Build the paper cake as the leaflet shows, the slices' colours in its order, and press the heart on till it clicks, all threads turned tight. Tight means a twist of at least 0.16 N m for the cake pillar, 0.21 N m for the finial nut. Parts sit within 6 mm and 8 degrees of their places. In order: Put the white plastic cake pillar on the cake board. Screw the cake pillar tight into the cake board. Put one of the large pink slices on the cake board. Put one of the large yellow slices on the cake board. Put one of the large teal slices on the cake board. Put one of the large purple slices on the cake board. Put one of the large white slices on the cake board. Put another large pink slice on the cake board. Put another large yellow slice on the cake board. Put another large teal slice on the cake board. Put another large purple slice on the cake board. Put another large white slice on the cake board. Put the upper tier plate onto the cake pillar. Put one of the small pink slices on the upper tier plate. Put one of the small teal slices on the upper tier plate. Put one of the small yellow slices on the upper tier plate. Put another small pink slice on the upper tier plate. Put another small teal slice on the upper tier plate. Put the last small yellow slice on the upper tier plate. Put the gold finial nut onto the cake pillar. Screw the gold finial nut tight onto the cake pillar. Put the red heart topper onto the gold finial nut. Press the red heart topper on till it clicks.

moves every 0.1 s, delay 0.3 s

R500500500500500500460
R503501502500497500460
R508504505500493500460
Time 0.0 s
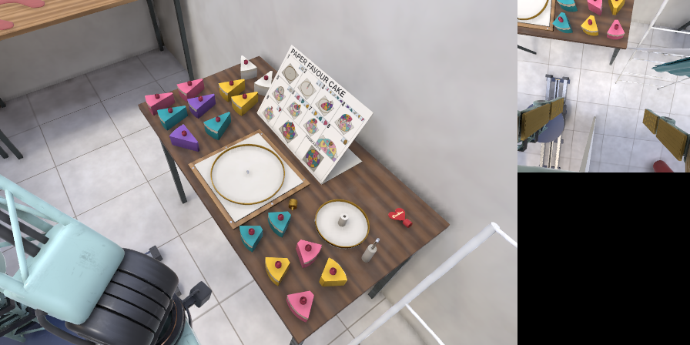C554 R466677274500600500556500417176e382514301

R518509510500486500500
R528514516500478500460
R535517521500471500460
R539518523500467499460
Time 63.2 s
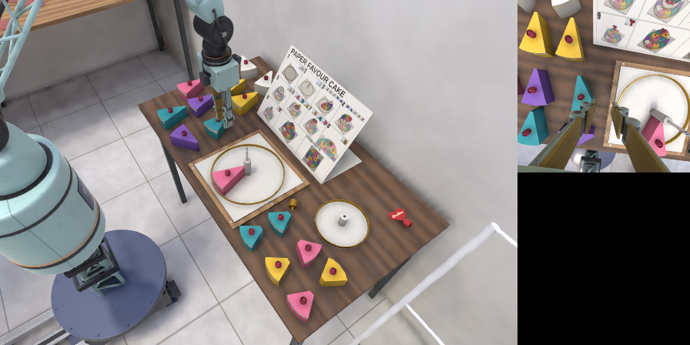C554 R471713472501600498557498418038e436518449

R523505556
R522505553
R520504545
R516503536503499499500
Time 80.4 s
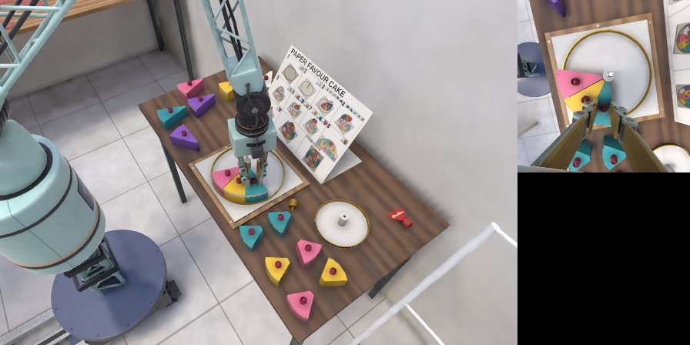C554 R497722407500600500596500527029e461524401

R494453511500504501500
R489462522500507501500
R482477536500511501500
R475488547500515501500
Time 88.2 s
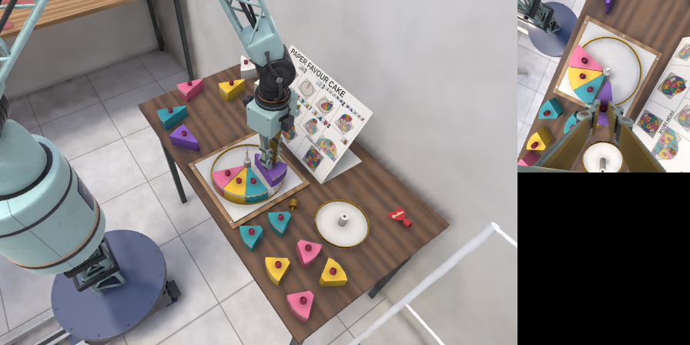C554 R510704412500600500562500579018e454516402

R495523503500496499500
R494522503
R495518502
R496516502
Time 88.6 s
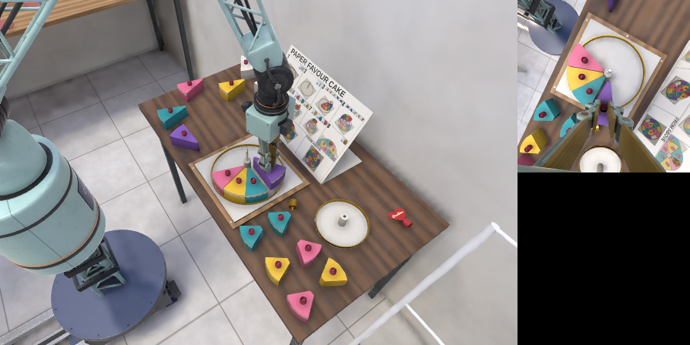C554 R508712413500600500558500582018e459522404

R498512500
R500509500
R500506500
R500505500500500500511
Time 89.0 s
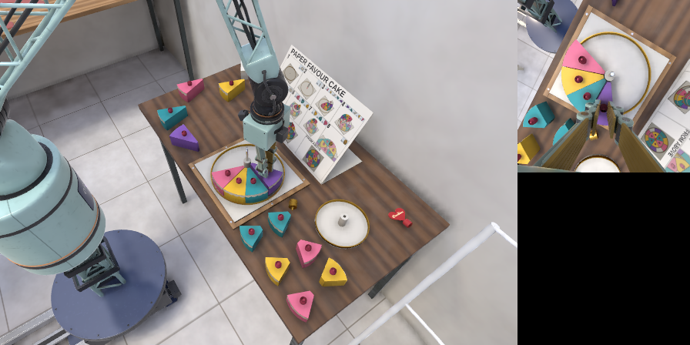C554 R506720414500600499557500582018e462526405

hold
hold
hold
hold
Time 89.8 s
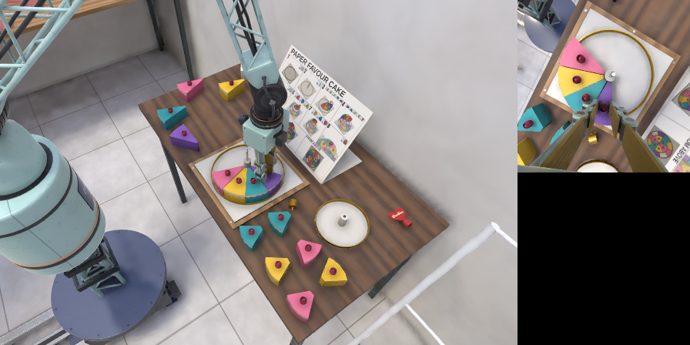C554 R507722414500600500557500582029e464528405

R498463514500502500509
R496468527500505501500
R495477541500508501500
R495489554500511501500
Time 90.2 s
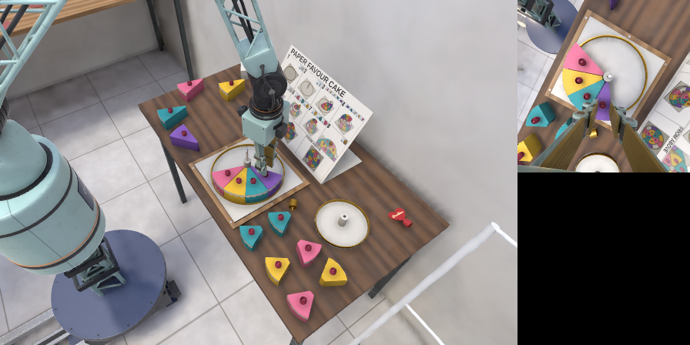C554 R506711416501600500558500581029e456519406

R492495561500512501500
R492499564500512500500
R492500564501512500500
R492499565502512500500
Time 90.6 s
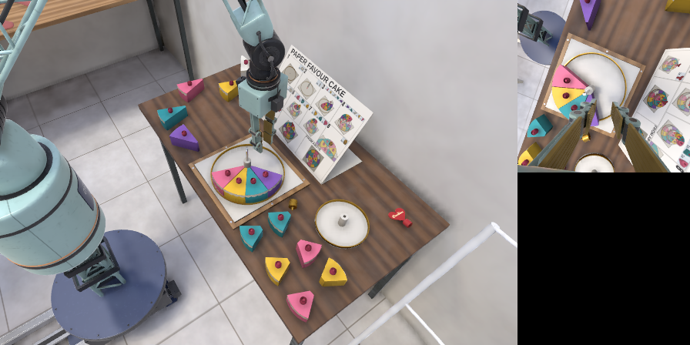C554 R504704437500600499569501572038e449516419

R492499564502512500500
R492499564502512500500
R492501564502512500500
R492503564502512500500
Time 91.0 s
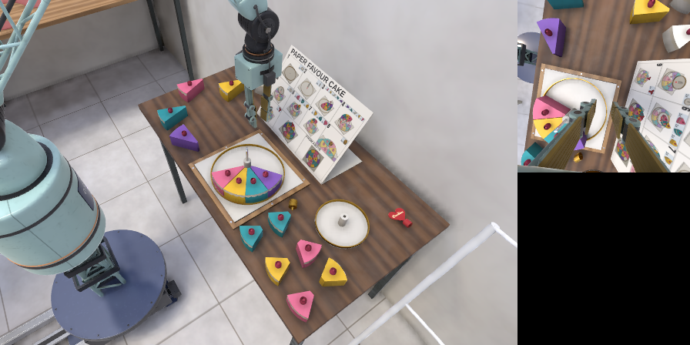C554 R500703464501600498581501558038e444519436

R491503565502513500500
R492505564503512500500
R492507564503512500500
R492509564502512500500
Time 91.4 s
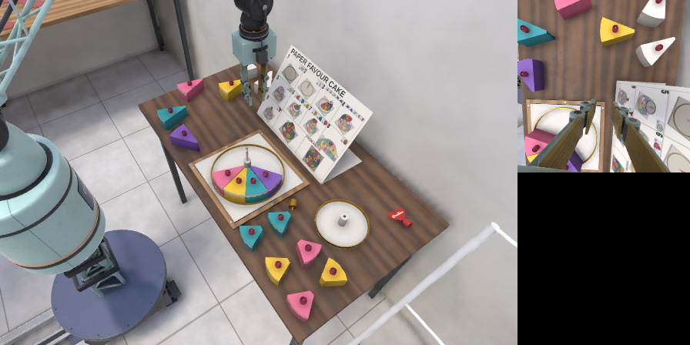C554 R497704491500600497591501542038e440524452

R492511564502512500500
R493511564503512500500
R493511563503512500500
R492511563502512499500
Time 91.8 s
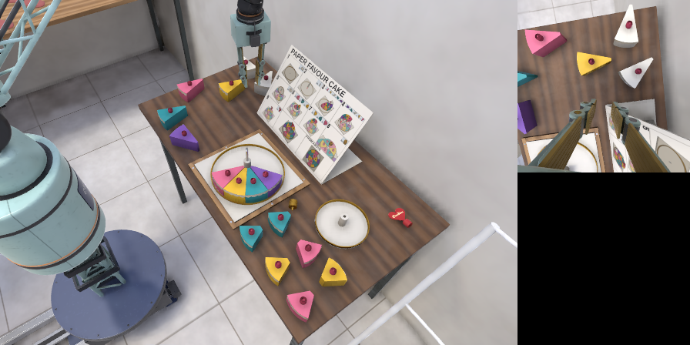C554 R493707518500600497597501525038e437533468

R492512564502512499500
R492512562503512499500
R493511559503511499500
R494510551503510499500
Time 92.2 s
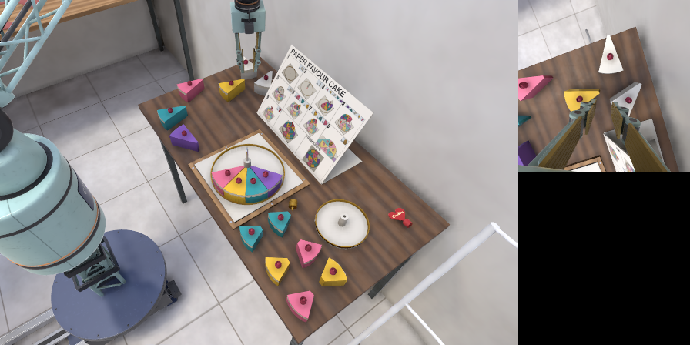C554 R490711545500600497600501507038e433545483

R496508541503508499500
R498505527503505500500
R498503516502503500500
R500502507
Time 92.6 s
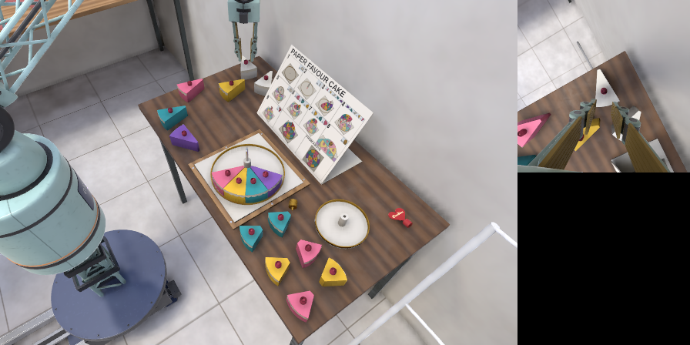C554 R487715566500600498600500492038e430557495

hold
hold
hold
R500505500
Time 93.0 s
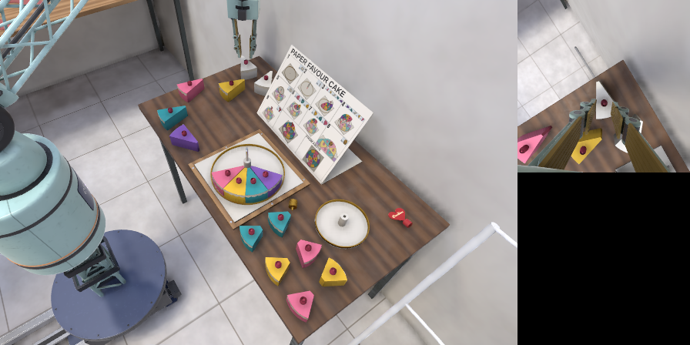C554 R487716571500600499599500489038e430560497

R501512500
R501518500
R500520500
R500515500
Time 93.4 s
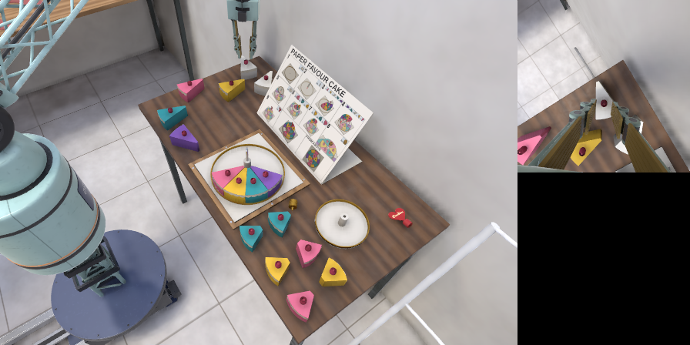C554 R487718571500600500599500489038e430561497

R500508500
R500503500
R500501500
hold
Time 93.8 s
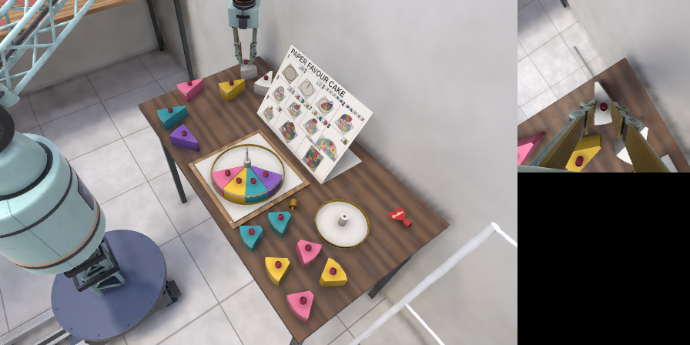C554 R487725571500600499599500489038e432565499

R500499500501501500477
R500500500
R500500500500500500500
R500500500
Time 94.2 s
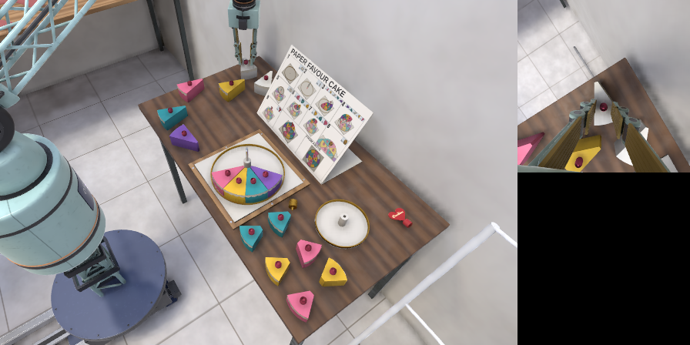C554 R487725571500600500599500489038e432565499

hold
R500500500500500500494
hold
hold
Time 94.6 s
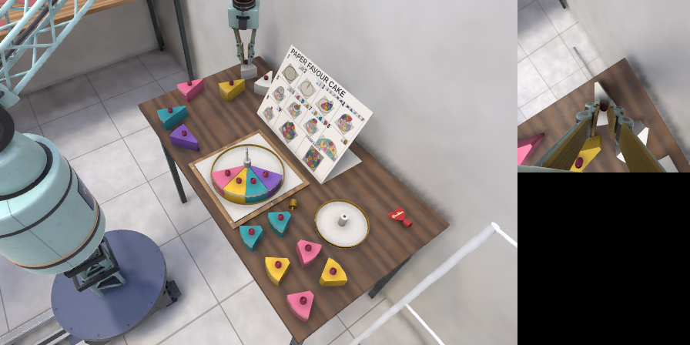C554 R487725571500600500599500489018e432565499

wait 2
R500491500
R500481498
R500467492500498500500
R501461484500496500500
R501466470499493501500
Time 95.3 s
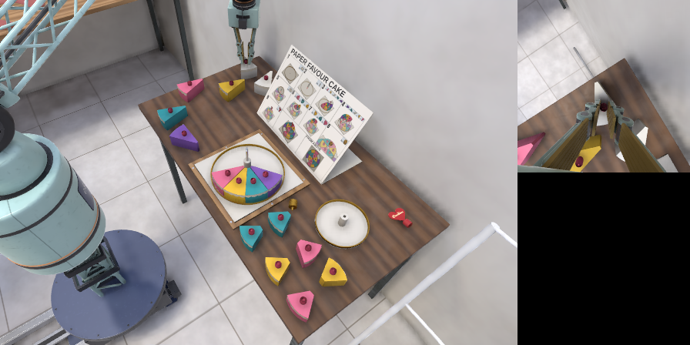C554 R487721570500600500599500489018e431562498

R502477456499490501500
R503490443499487501500
R504495436498486501500
R504498434498485501500
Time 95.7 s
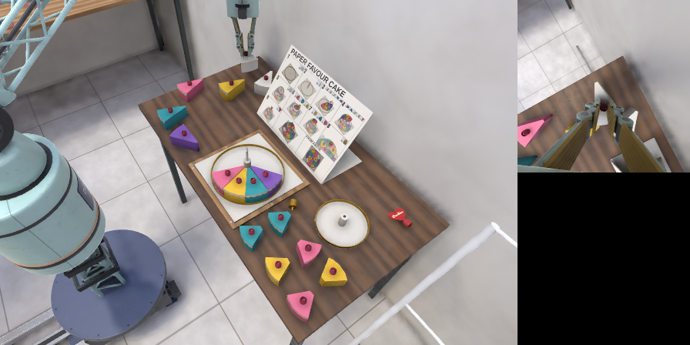C554 R488708559501600501600499499018e429547488

R503498433497485501500
R503498432497485501500
R503499433497485501500
R504499434498485501500
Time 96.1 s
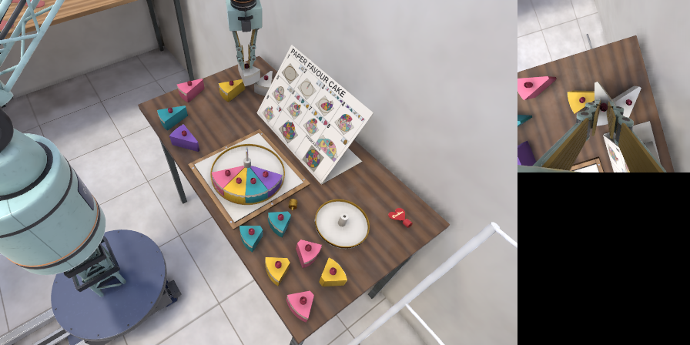C554 R489706531501600502598499521018e433534473

R504498433498484501500
R504498433498484501500
R503499434497485501500
R504498434497485500500
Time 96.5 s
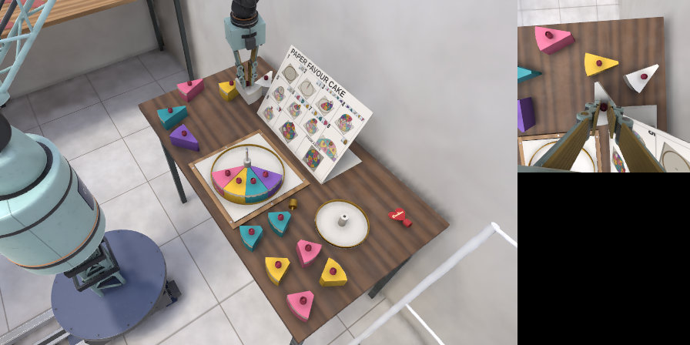C554 R491706503501600502591498542018e437525458

R507498435498485500500
R511498436498485500500
R515499437498485501500
R519499439497486501500
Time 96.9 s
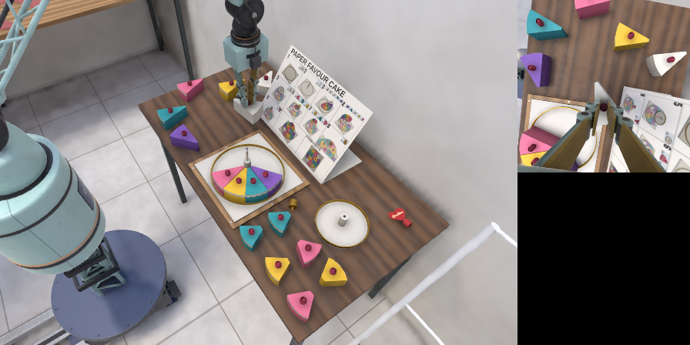C554 R492705475501600502579498562018e441519442

R525499440498486500500
R529499442498486500500
R531499446498486499500
R529499454498488499500
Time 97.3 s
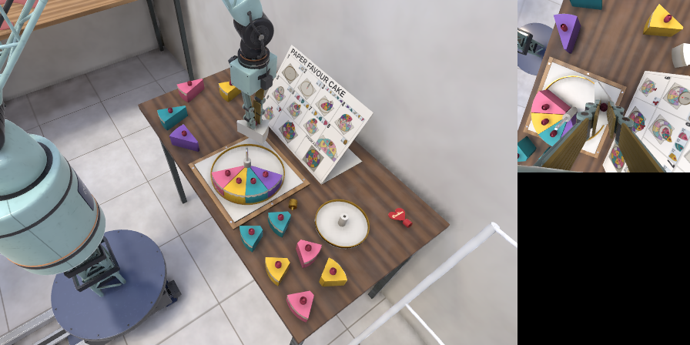C554 R500704449499600502563499577018e447517425

R524499463498491499500
R517499475498494499500
R511500485498496499500
hold
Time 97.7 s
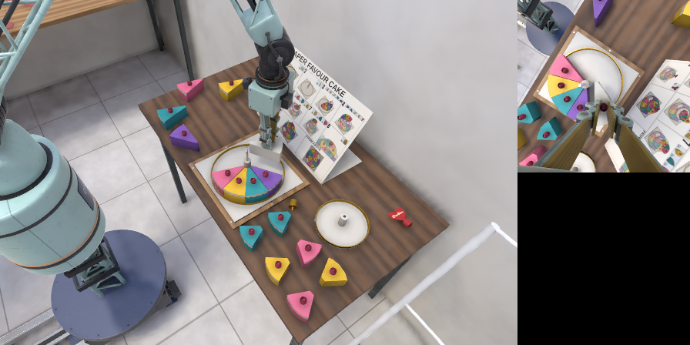C554 R511704429499600502549499587018e453518412

hold
R500500501
hold
hold
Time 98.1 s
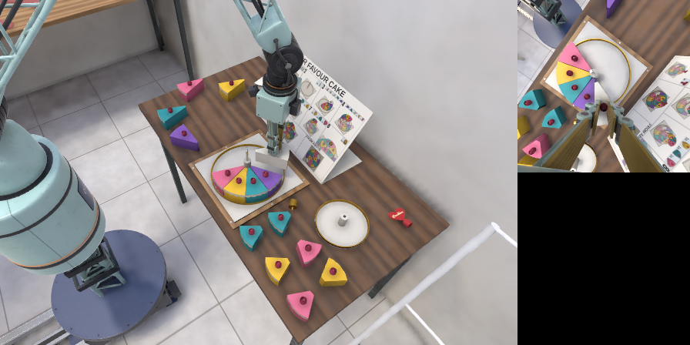C554 R514704425499600500546500589018e455519410

R500504500
R499509499
R498516499
R496521499
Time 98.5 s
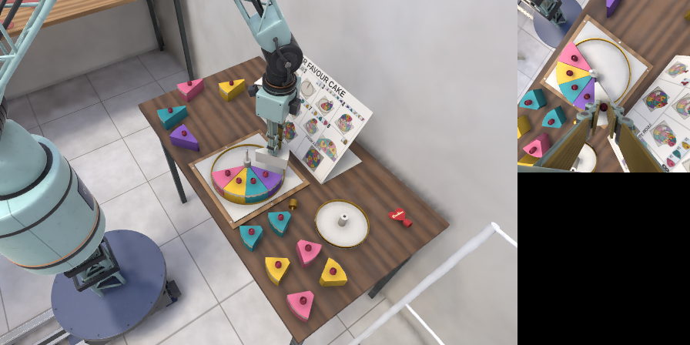C554 R514704425499600500546500589018e455519410

R495523499500501499500
R493522499
R494518499
R496515500
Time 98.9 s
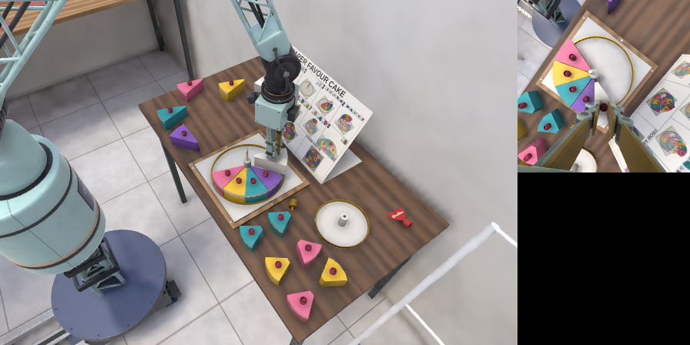C554 R513713425499600500546500589018e459524411

R498512500
R500510500
R501506499
R501504500500500500511
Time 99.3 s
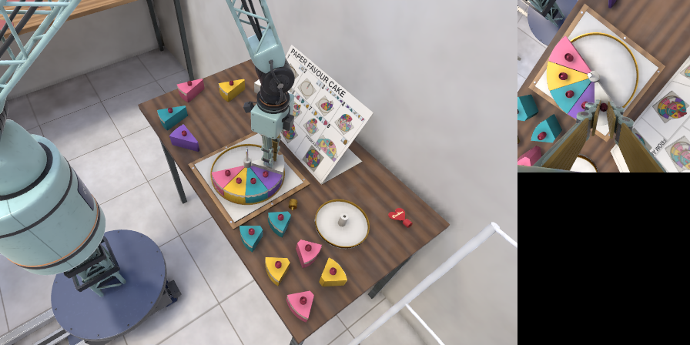C554 R511720425500600500547500589018e462528412

R500502500
hold
hold
hold
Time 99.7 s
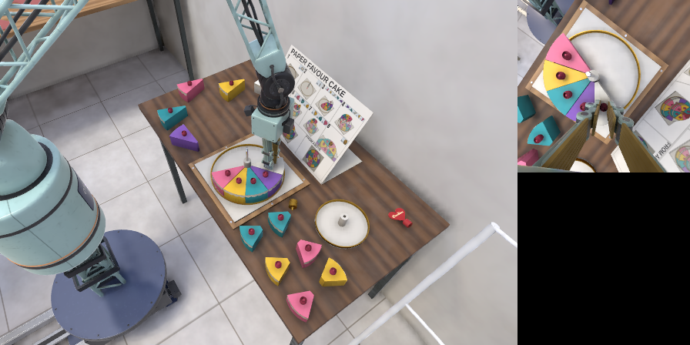C554 R511722425500600500547500589029e464530412

hold
R500492501
R499483503500499500500
R494475511500498500500
R489474522500496500509
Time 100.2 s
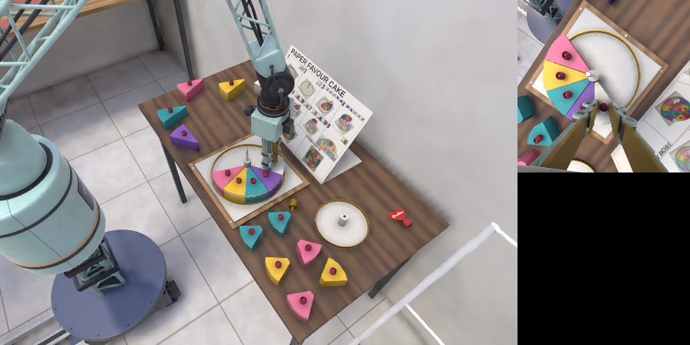C554 R511721425500600500547500589029e463529412

R484481537500494500500
R479490548500492501500
R475499556500491501500
R473502559500491501500
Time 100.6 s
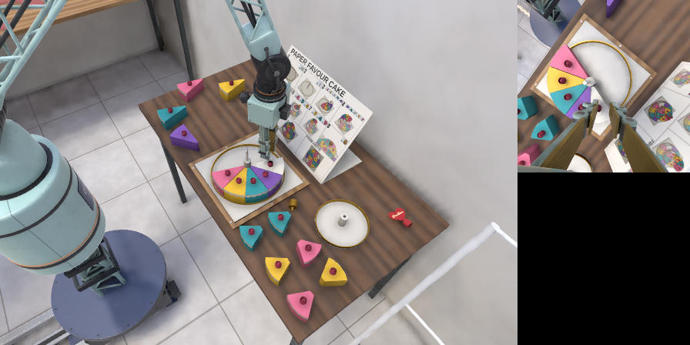C554 R507711434501600500542499591033e455521417

R472503559501490501500
R472504559501490501500
R471504558501490501500
R469504558502490501500
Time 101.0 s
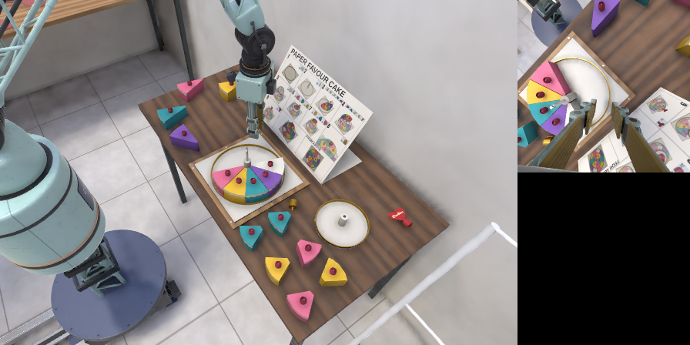C554 R496711458500600499529501596038e448521435

R467503555502490501500
R464503553502490500500
R460504551502490501500
R457504548502491501500
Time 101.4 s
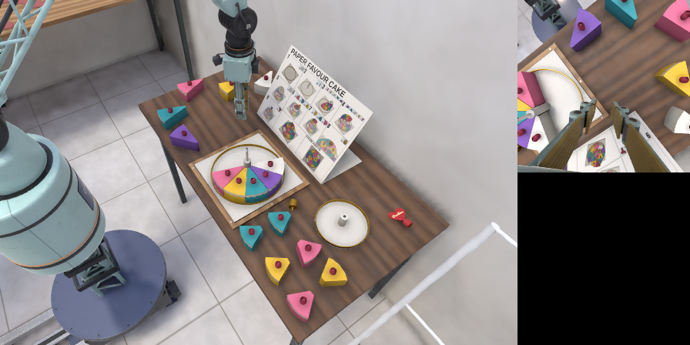C554 R483712482500600498514501599038e439523452

R454503545502491501500
R451503544502490501500
R451503543501490501500
R451504542501490501500
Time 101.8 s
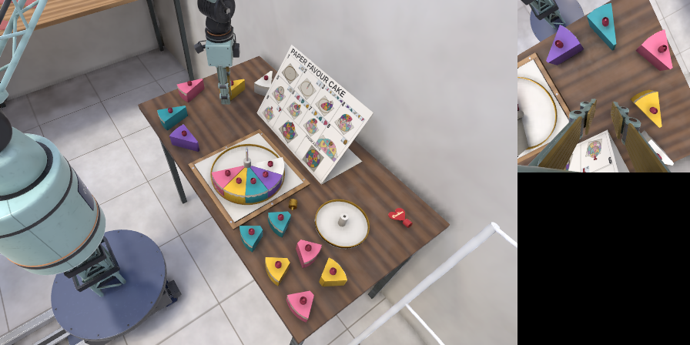C554 R465714502501600499501501600038e427523466

R451504542501490502500
R453503539502491502500
R460502534502492502500
R468502528502494502500
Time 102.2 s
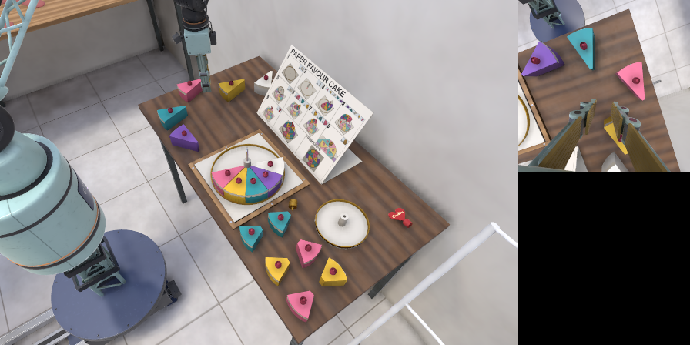C554 R444715520502600498486502599038e413524480

R479502519501496502500
R487501511501497501500
R494500505
hold
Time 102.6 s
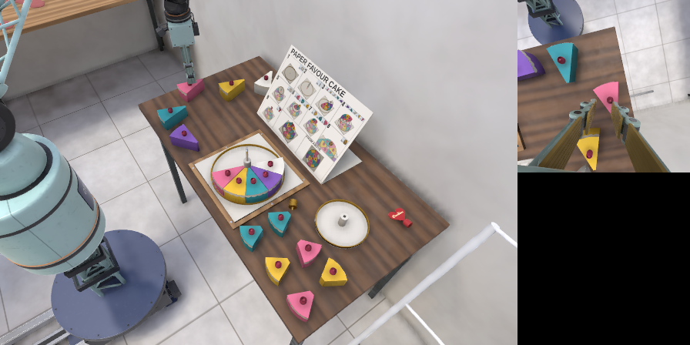C554 R430716533501600499477501597038e403526488

hold
hold
R501506500
R501513500
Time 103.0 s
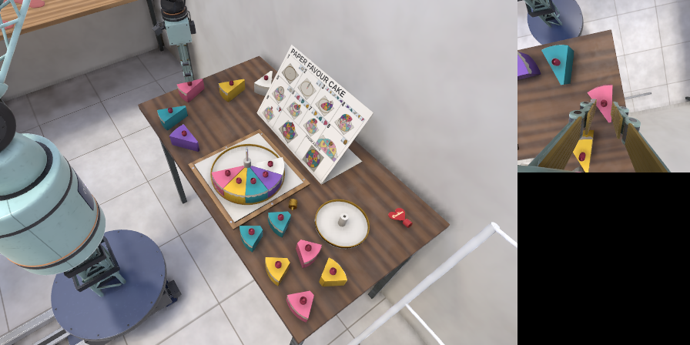C554 R429716534501600500475501597038e402526488

R500519500
R500520500
R500515500
R500509500
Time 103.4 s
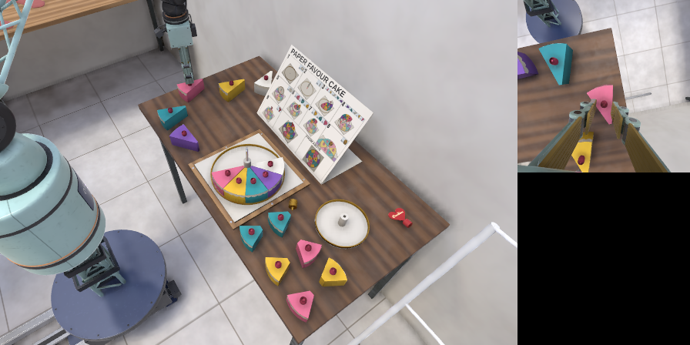C554 R429721534500600500475500597038e404529491

R500502500501499500500
R500500500
R500500500500500500500
R500500500500500500477
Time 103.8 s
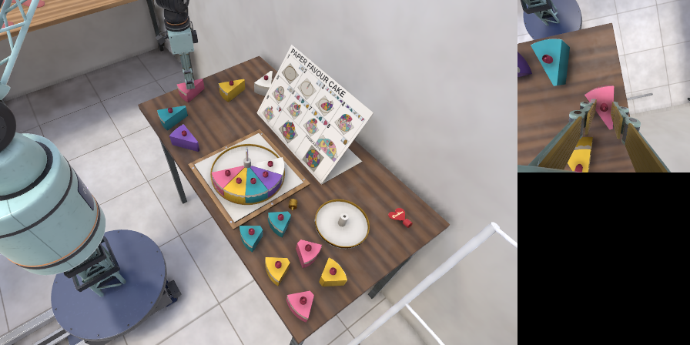C554 R429725534500600500475500597038e405532493

hold
hold
hold
hold
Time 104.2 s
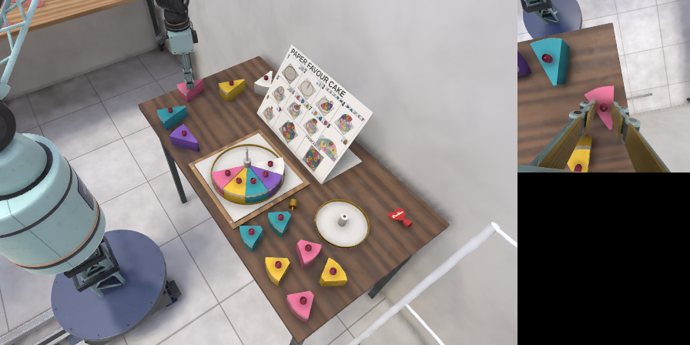C554 R429725534500600500475500597034e405532493

R500500500500500500494
hold
hold
hold
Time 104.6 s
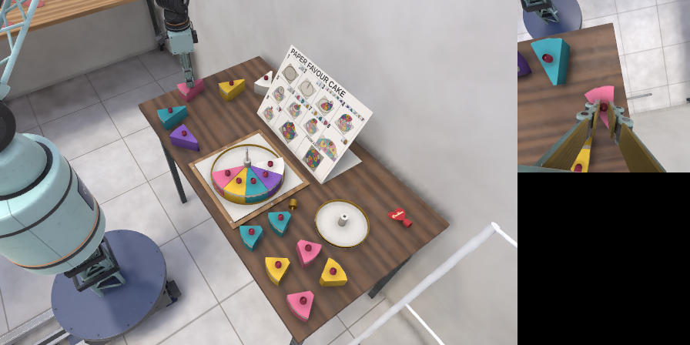C554 R429725534500600500475500597018e405532493

hold
R501494499500501500500
R502486497500503500500
R507478491500509500500
R513475484499516501500
R521480476499523501500
R527487470499529501500
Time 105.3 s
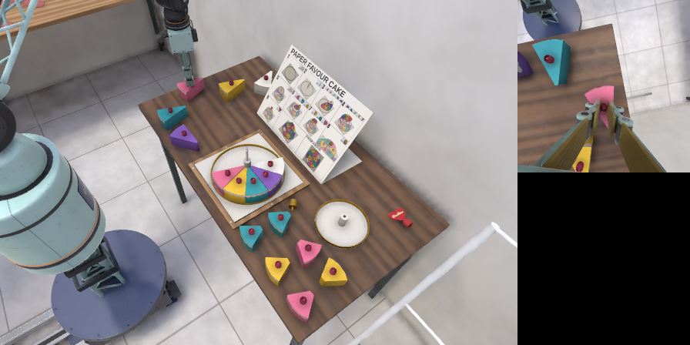C554 R430721533500600501478500598018e405528489

R531494466499534500500
R531495463499535500500
R531496463499535499500
R532495463499536499500
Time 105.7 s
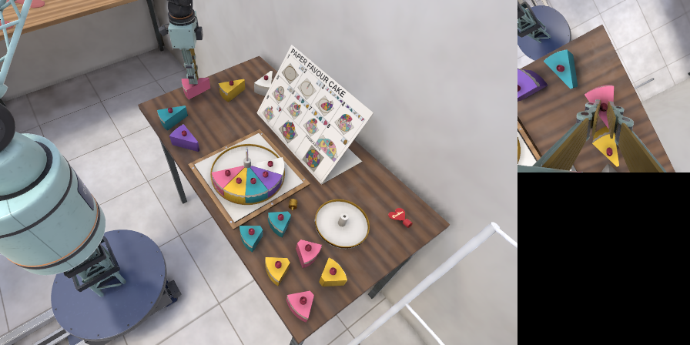C554 R439714522499600501515499599018e412522479

R532495463498536500500
R532496463498536500500
R531496463498535499500
R531496463499535499500
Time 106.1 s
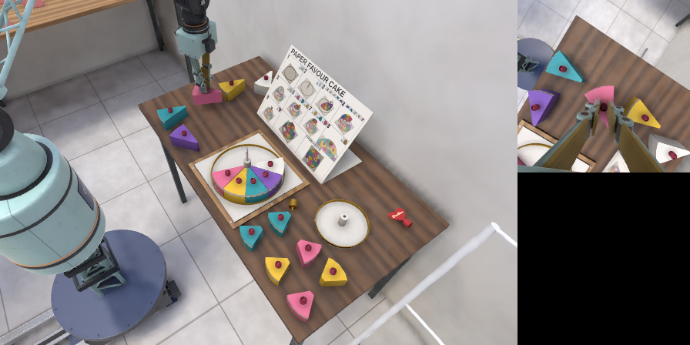C554 R452712506499600501563499577018e421520467

R531496463499536499500
R532496463498536500500
R531496463498535500500
R532496463498535499500
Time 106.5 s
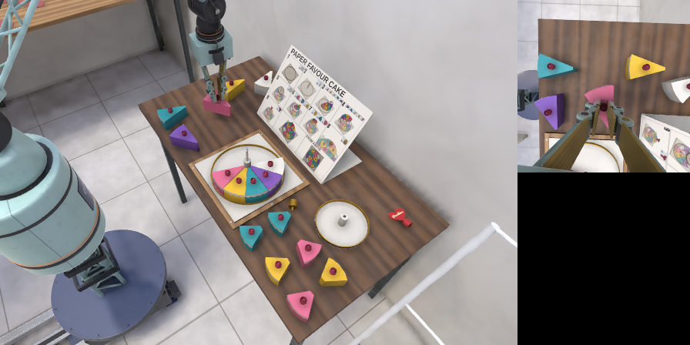C554 R466710491499600501594500535018e430518456

R532496464498536499500
R532495464498536499500
R532495464499535499500
R532495463499535499500
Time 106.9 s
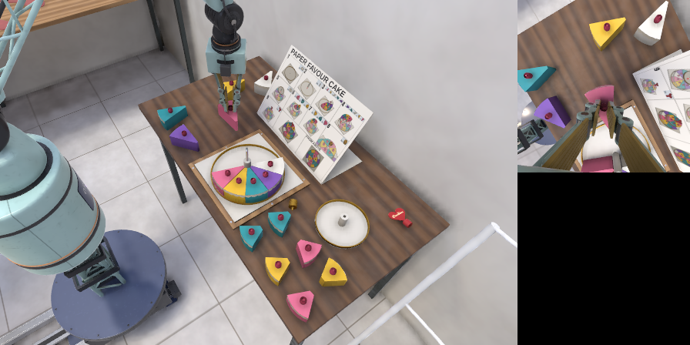C554 R479708475499600501598501482018e438517444

R531496463499535499500
R531496464498535499500
R531496465498535499500
R529496467498533499500
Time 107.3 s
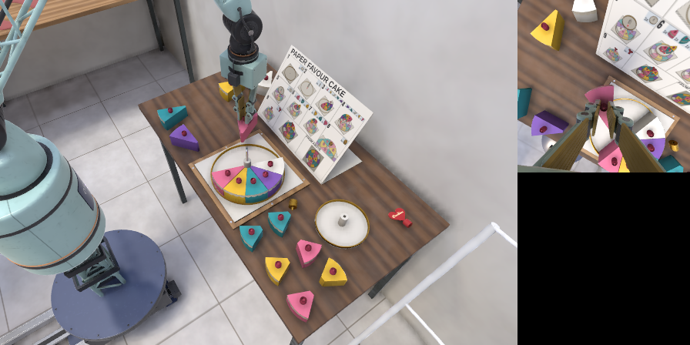C554 R492706459499600501576502435018e445517432

R525497471499528499500
R519497477499522499500
R514498485499515499500
R508499491499509499500
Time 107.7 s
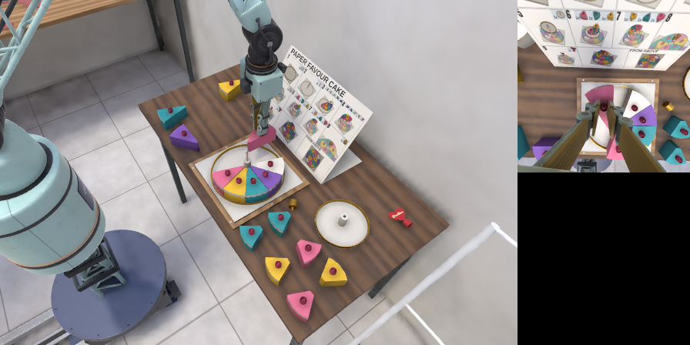C554 R505705445499600501535501406018e451518422

R503500496
hold
hold
hold
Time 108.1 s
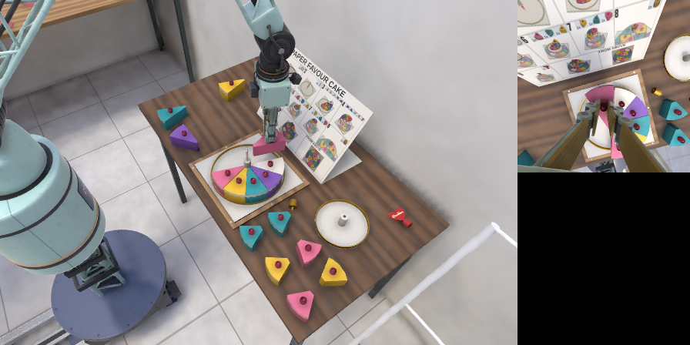C554 R510704439499600501515501401018e452519418

R500504500
R499510500
R498517498
R496521496500499500500
